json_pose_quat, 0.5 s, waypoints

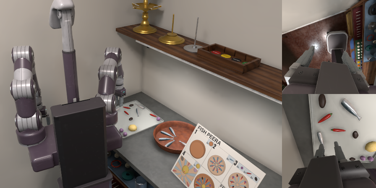R 434 -419 80, -2 1 -100, -91 -41 2, 35. L 294 128 136, -1 0 -100, -26 -97 0, 94. Base. Camera -1173 246 1118, 78 -40 -48, -45 -89 3
{"right": {"position": [0.434, -0.419, 0.080], "rotation": [0.003, 0.840, -0.543, -0.011], "gripper": 0.035}, "left": {"position": [0.294, 0.128, 0.136], "rotation": [0.001, 0.991, -0.132, -0.003], "gripper": 0.094}, "base": [0.000, 0.000, 0.000]}

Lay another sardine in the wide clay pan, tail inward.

{"right": {"position": [0.464, -0.409, 0.058], "rotation": [-0.002, 0.840, -0.543, -0.007]}, "left": {"position": [0.293, 0.128, 0.136]}}
